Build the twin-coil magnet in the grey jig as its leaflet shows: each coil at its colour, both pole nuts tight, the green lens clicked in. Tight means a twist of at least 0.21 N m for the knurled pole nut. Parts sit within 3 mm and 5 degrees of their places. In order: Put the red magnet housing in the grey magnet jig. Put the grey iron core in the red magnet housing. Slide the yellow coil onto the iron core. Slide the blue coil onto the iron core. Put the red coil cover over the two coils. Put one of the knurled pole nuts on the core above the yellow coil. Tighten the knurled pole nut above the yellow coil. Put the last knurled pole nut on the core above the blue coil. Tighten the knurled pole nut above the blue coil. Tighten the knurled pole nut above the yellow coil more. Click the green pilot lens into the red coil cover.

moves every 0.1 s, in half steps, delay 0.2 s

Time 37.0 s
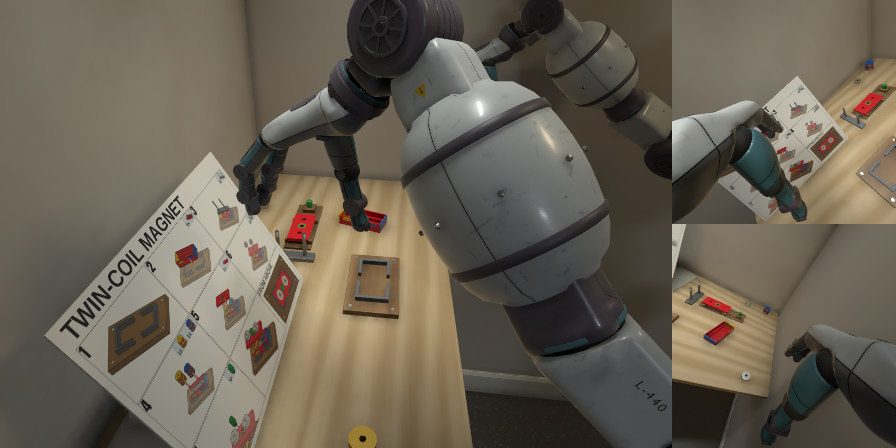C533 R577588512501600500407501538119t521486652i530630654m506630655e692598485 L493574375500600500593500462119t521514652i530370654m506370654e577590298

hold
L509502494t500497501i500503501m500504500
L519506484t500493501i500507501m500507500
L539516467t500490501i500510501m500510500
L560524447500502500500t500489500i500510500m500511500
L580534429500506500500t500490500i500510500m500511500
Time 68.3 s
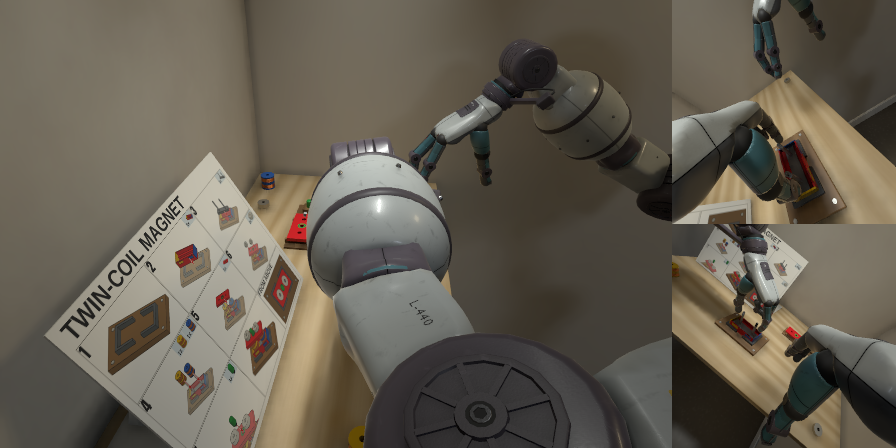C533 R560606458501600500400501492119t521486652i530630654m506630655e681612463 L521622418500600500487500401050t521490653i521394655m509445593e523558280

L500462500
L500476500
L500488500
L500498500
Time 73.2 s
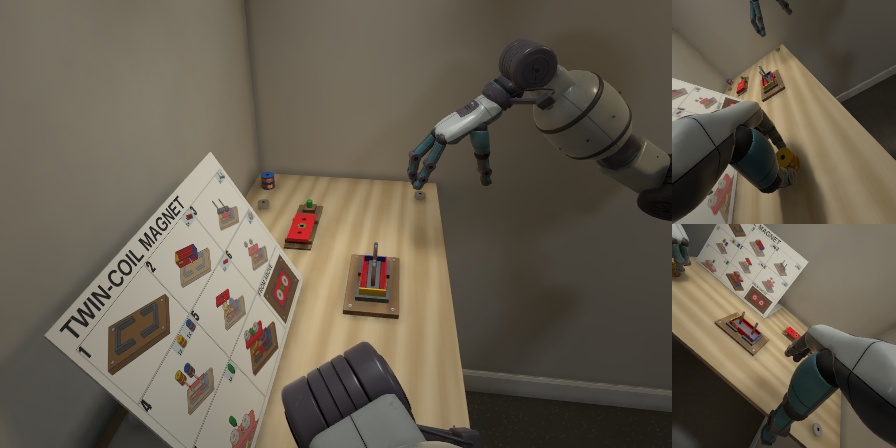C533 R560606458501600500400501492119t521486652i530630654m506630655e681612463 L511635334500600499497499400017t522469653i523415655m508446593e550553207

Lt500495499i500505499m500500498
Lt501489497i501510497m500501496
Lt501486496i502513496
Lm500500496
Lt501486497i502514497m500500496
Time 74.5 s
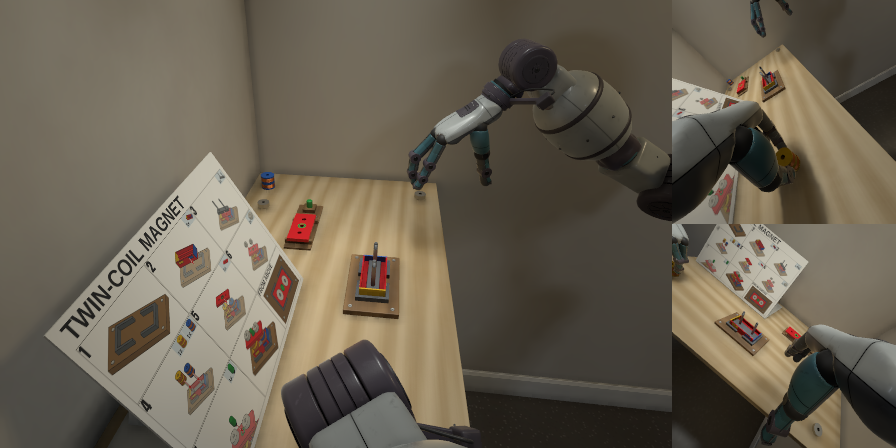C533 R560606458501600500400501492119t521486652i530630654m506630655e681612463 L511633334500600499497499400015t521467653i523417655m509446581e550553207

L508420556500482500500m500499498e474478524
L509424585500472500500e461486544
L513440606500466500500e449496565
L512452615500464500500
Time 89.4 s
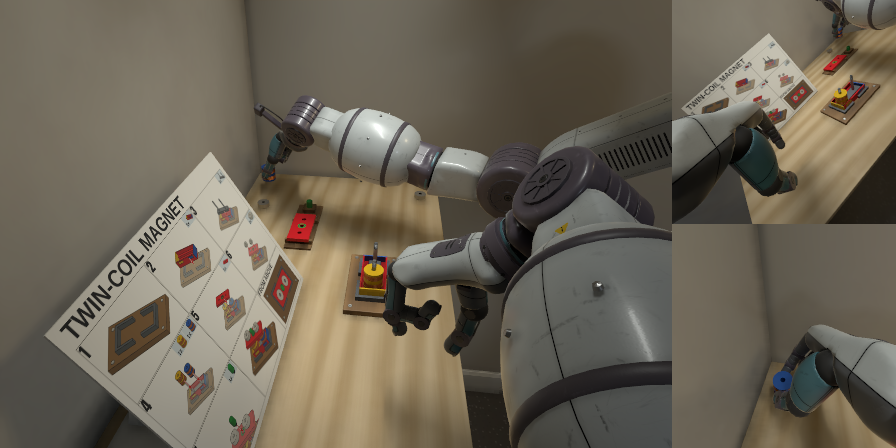C533 R458625517449586510516499599016t521533653i523583655m509554579e587599434 L531606351500600500590500457029t522476654i522408655m509446592e538557225

R564456410500470500500e574568486
R566466407498468499500e576560490
R567474405498466499500e573554491
R567478405498466499500e572548490
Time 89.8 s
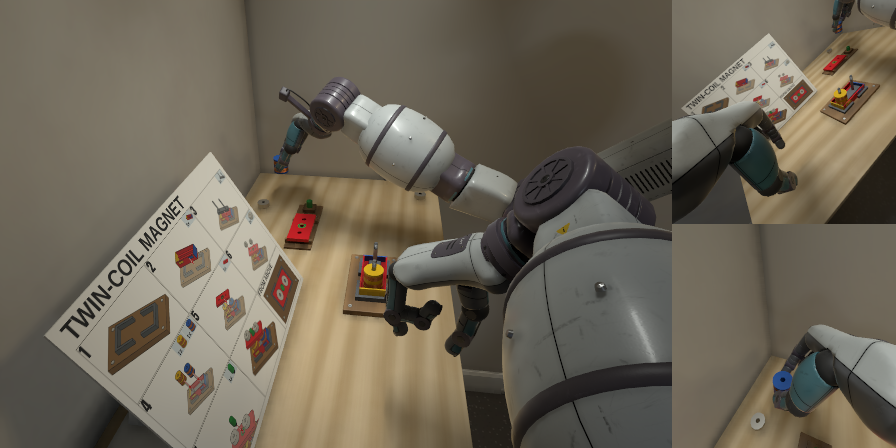C533 R471614498448586500497498600016t521533653i523583655m509555579e602614430 L531605351500600500590500457029t522476654i522408655m509446592e539558224

R568482403498466499500e571544491
R568484403498466499500e571538491 L500500500
R570488404498466499500e570534493
R568490403497466498500e567530494
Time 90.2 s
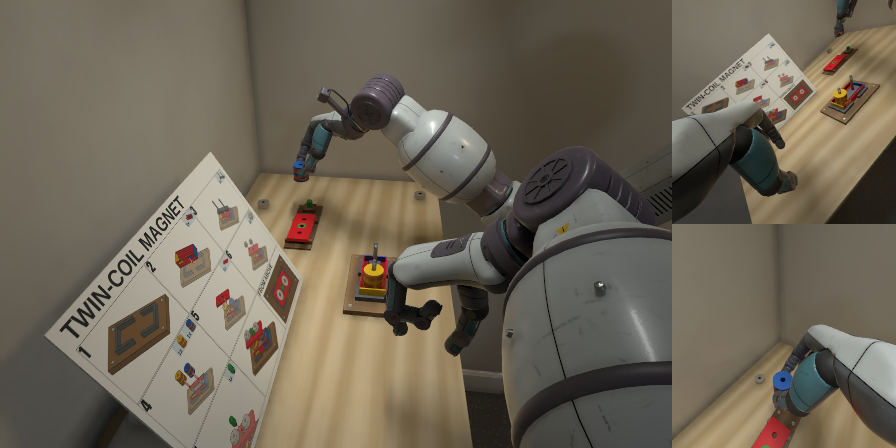C533 R485610477450586488473498596016t521533653i523583655m509555579e617624428 L531606351500600500590500457029t522476654i522408655m509446592e539558225

R569494401497466498500e567528494
R567496400498466499500e567526494
R567498400498466499500e565522493
R566500402498466499500e565520493
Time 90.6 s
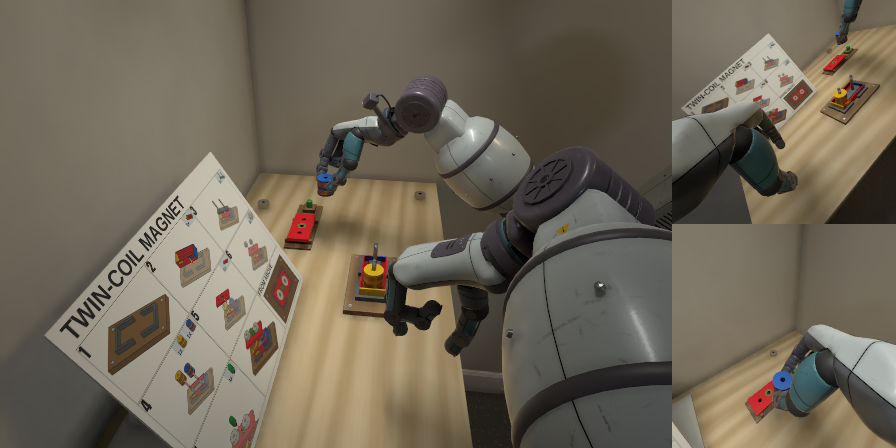C533 R500608456454586477452498588016t521533653i523583655m509555579e632630426 L531606351500600500590500457029t522476654i522408655m509446592e538558225

R567500405498466499500e562516493
R560508412497470498500e560514494
R550510425497474498500
R535516449498482499500
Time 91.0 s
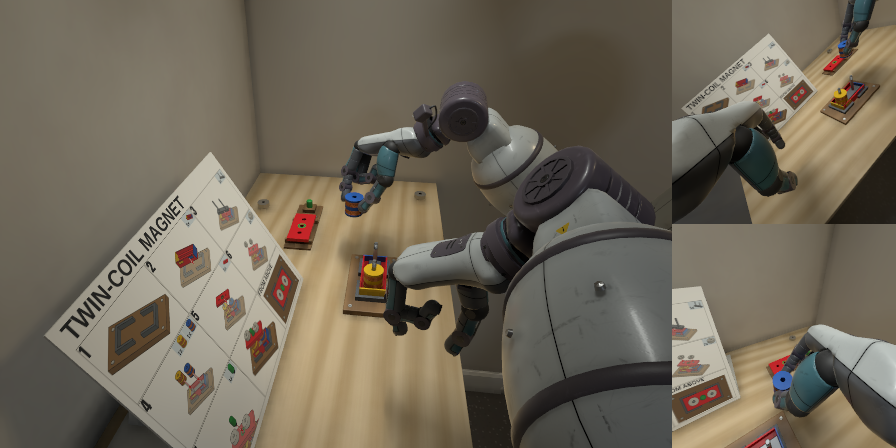C533 R514608436461586467433498574016t521533653i523583655m509555579e645634424 L531606351500600500590500457029t522476654i522408655m509446592e538558225

R521522469498488499500
R508520486
R502514497
hold
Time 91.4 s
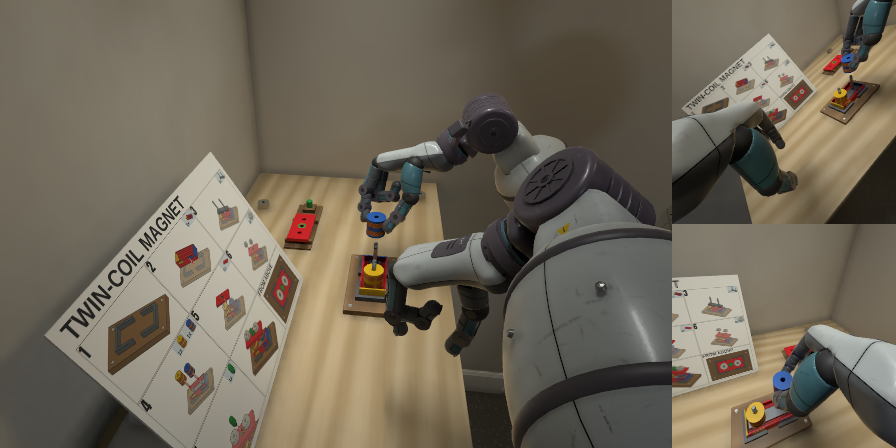C533 R521612426466586462425499566016t521533653i523583655m509555579e652635423 L531606351500600500590500457029t522476654i522408655m509446592e539558225

hold
hold
hold
R500500500
R498502499
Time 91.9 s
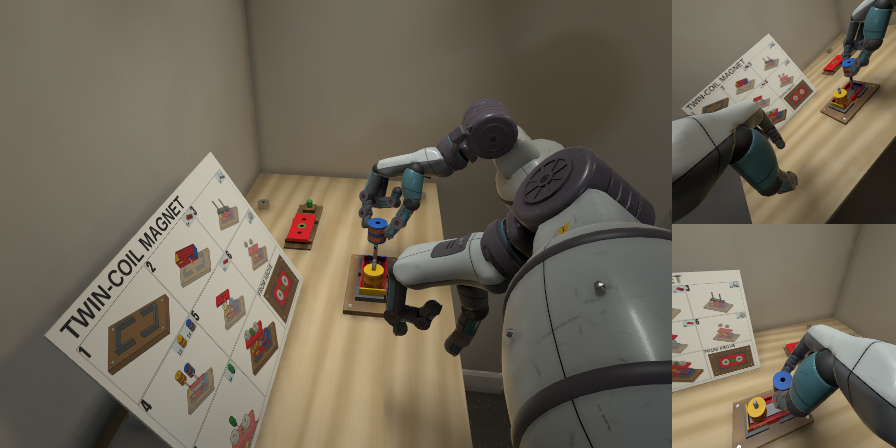C533 R521613426466586462425500566016t521533653i523583655m509555579e653635423 L531606351500600500590500457029t522476654i522408655m509446592e538557225

R498506499
R500508500
R502506501
R502504501
R500504500
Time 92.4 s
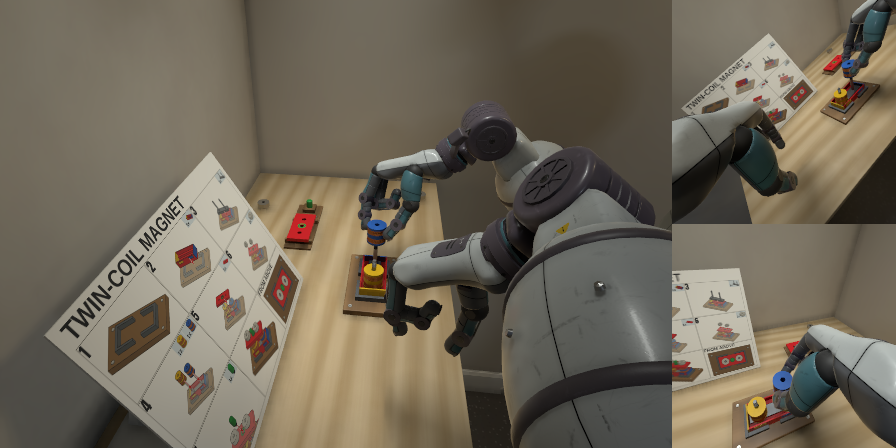C533 R521615426466586462425500566016t521533653i523583655m509555579e654636422 L531606351500600500590500457029t522476654i522408655m509446592e538557225

R500506500
hold
R500504500
R500504500
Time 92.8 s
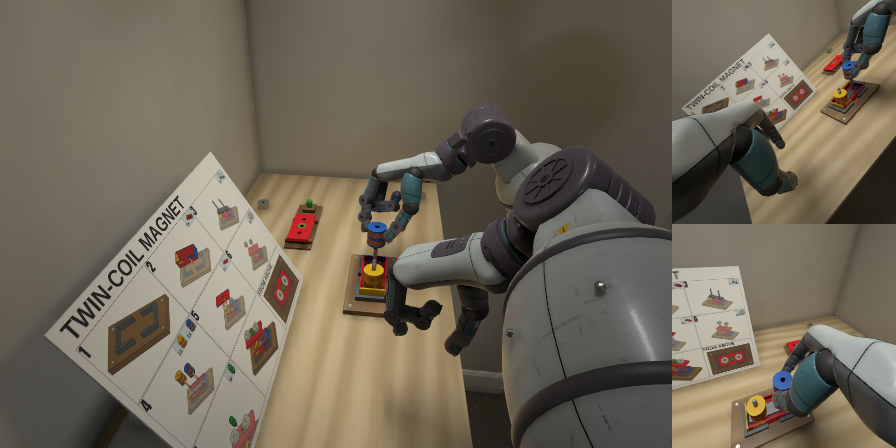C533 R521616426466586462425500566016t521533653i523583655m509555579e654636422 L531606351500600500590500457029t522476654i522408655m509446592e538557225

R501504498
hold
R500500500
hold
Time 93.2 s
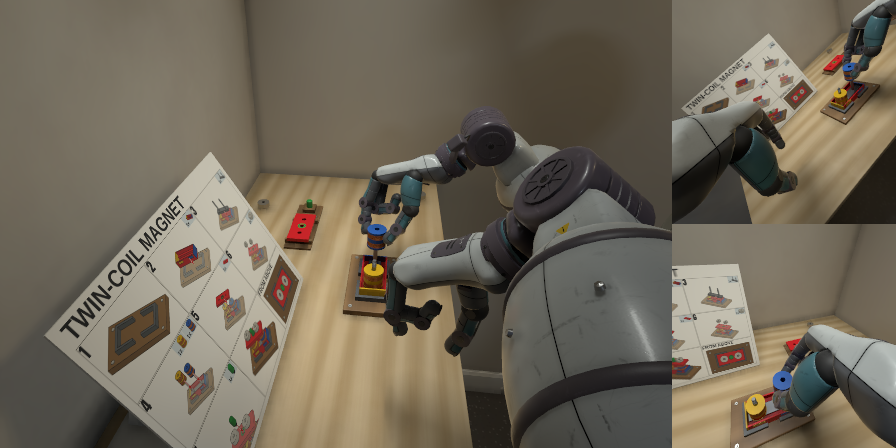C533 R521617425466586462425500566016t521533653i523583655m509555579e655636421 L531606351500600500590500457029t522476654i522408655m509446592e538557225

hold
R500504500
R500512500
R500522500
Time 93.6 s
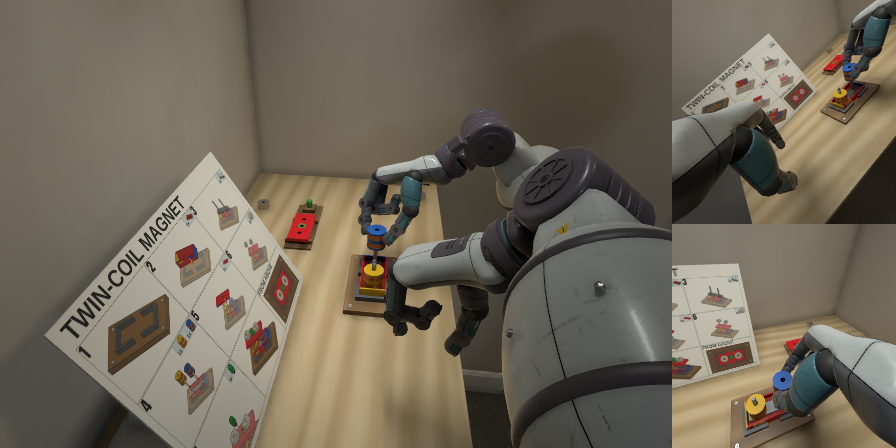C533 R521617426466586462425499566016t521533653i523583655m509555579e655636421 L531606351500600500590500457029t522476654i522408655m509446592e538557225

R502526501
R502530501
R500532500
R500528500
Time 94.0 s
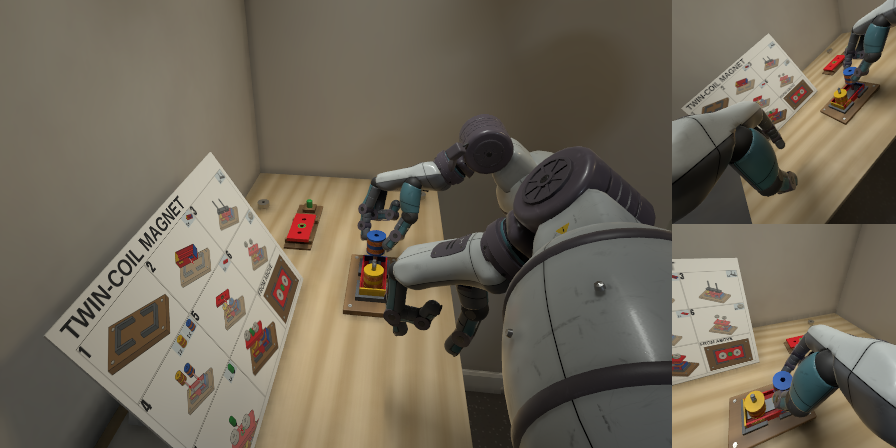C533 R521622426466586462425500566016t521533653i523583655m509555579e658637420 L531606351500600500590500457029t522476654i522408655m509446592e538557225

R500524500
R500520500
R500516500
R502510501
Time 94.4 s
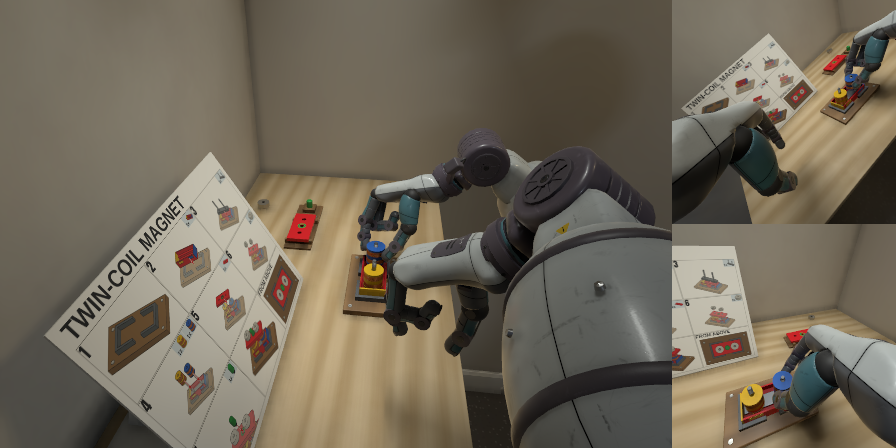C533 R521628426466586462425500566016t521533653i523583655m509555579e661637418 L531606351500600500590500457029t522476654i522408655m509446592e538557225

R500506500t502510498i501490497m500501500
Rt500503499i500497499
Rt500499500i500501500m500499500
Rm500499500
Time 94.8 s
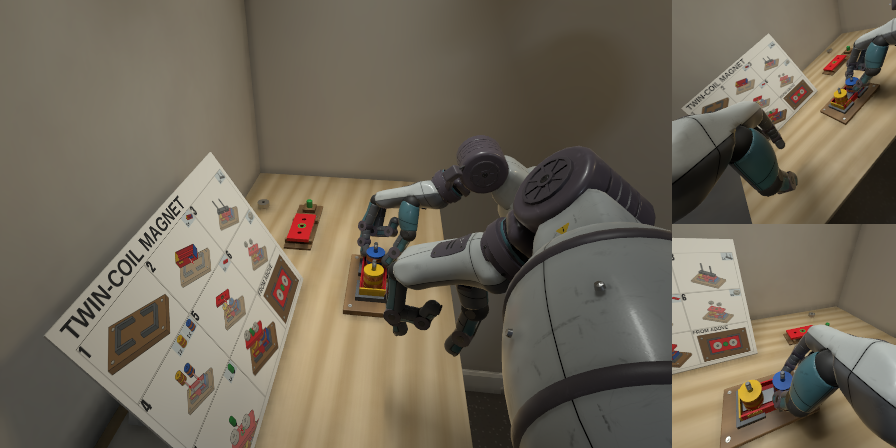C533 R521630426466586462425500566016t521532653i523583654m509555579e662637418 L531606351500600500590500457029t522476654i522408655m509446592e538557225

Rt500499500i500501500
hold
Rt501497500i500503500
Rt500493500i499507500m500500504
Rt500494500i499506500m500500507
Rm500501509
Rm500500508
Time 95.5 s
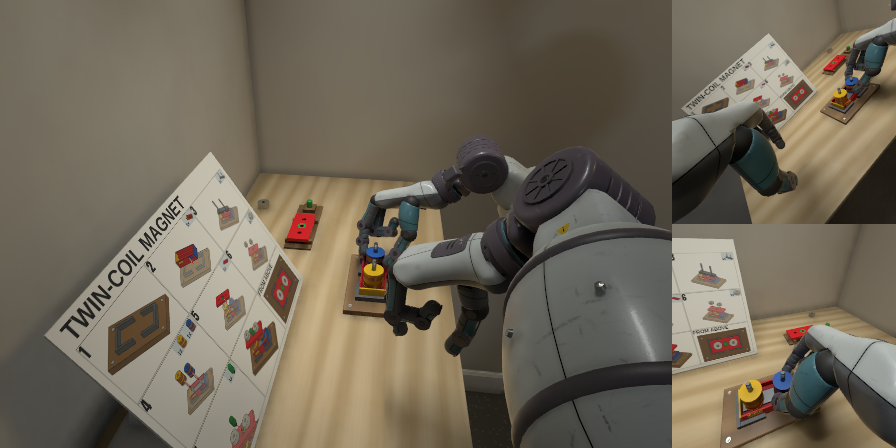C533 R521630426466586462425500566025t521526653i522590655m509554581e662637418 L531606351500600500590500457029t522476654i522408655m509446592e538557225

R500498500m500500507
R500494500
R500484500
R500476500
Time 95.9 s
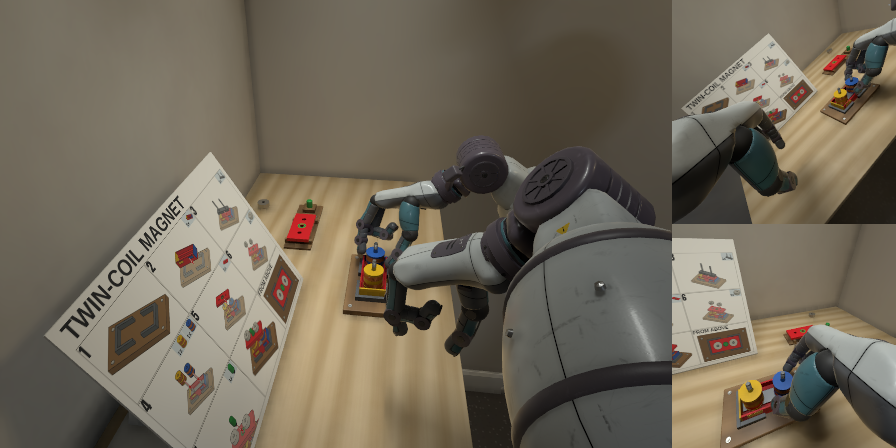C533 R521629425466586462425500566029t521524653i522592655m509554591e661637418 L531606351500600500590500457029t522476654i522408655m509446592e538557225

R500468500
R502464501
R500464500
R500470500
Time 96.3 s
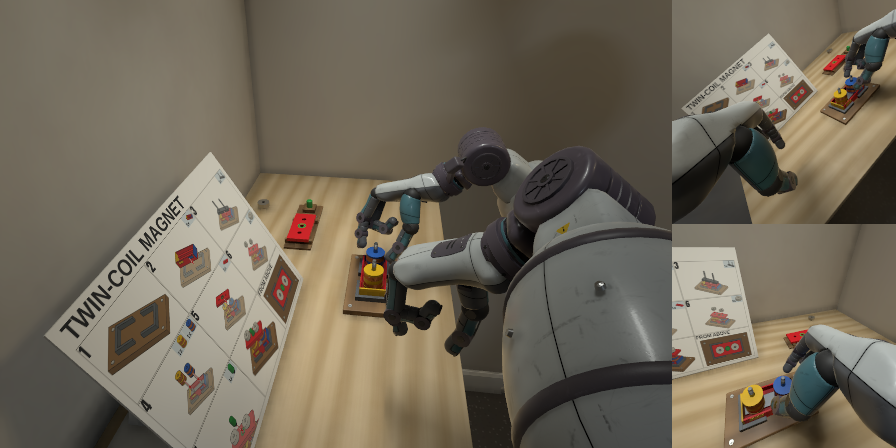C533 R521624426466586462425499566029t521524653i522592655m509554592e658637420 L531606351500600500590500457029t522476654i522408655m509446592e538557225

R500482500
hold
hold
hold
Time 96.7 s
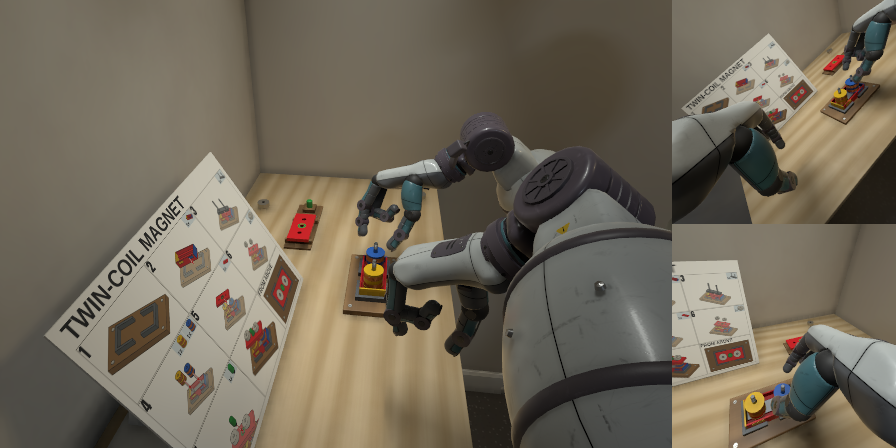C533 R521619426466586462425499566029t521524653i522592655m509554592e656636421 L531606351500600500590500457029t522476654i522408655m509446592e538557225

R490490508t500496500i499504500
R479476520501498498500t500493500i499507500
R458458538505492496500i500506500
R439446554510484492500
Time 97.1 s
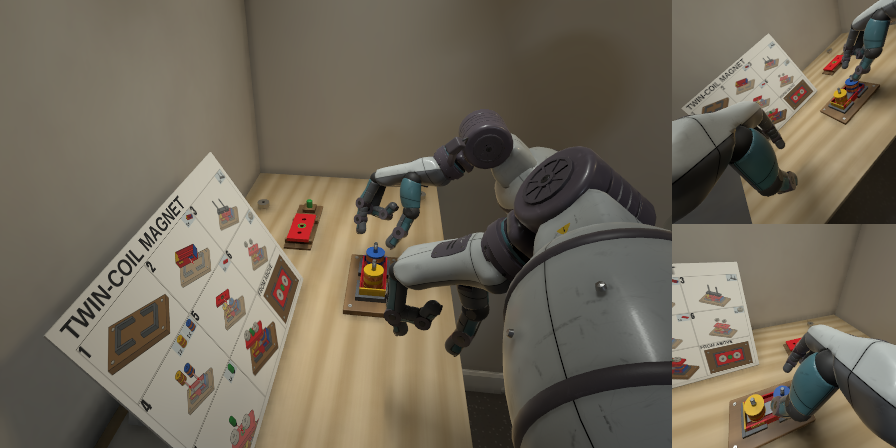C533 R519616427466586462424500566034t521521653i521596655m509554592e653635423 L531605351500600500590500457029t522476654i522408655m509446592e538557225

R419438568517474487500
R408440580526466483500i500501500
R399456586535456481500
R396480587540450480500
